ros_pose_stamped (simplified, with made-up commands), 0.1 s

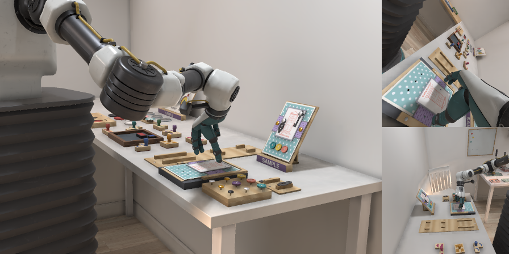R 378 -326 63, 21 -5 -98, 24 97 0, 88, tips 15 -5 124, 24 98 126, 6 98 125, -9 40 65, -21 39 59. Base. Camera -471 -1156 379, 67 71 -20, 73 -68 1
pose: {position: {x: 0.3775, y: -0.3264, z: 0.0630}, orientation: {x: 0.121, y: 0.987, z: -0.014, w: 0.106}}
gripper: {position: 0.0883}
thumb: {thumb_x: 0.0149, thumb_y: -0.0051, thumb_z: 0.1240}
index: {index_x: 0.0239, index_y: 0.0981, index_z: 0.1255}
middle: {middle_x: 0.0063, middle_y: 0.0982, middle_z: 0.1253}
ring: {ring_x: -0.0094, ring_y: 0.0403, ring_z: 0.0654}
little: {little_x: -0.0209, little_y: 0.0387, little_z: 0.0591}
base: {forward: 0.0000, left: 0.0000, turn_left: 0.000}

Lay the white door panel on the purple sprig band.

pose: {position: {x: 0.3780, y: -0.3271, z: 0.0738}, orientation: {x: 0.121, y: 0.987, z: -0.021, w: 0.102}}
gripper: {position: 0.0887}
thumb: {thumb_x: 0.0150, thumb_y: -0.0047, thumb_z: 0.1240}
middle: {middle_x: 0.0063, middle_y: 0.0984, middle_z: 0.1253}
ring: {ring_x: -0.0095, ring_y: 0.0402, ring_z: 0.0651}
little: {little_x: -0.0207, little_y: 0.0388, little_z: 0.0591}
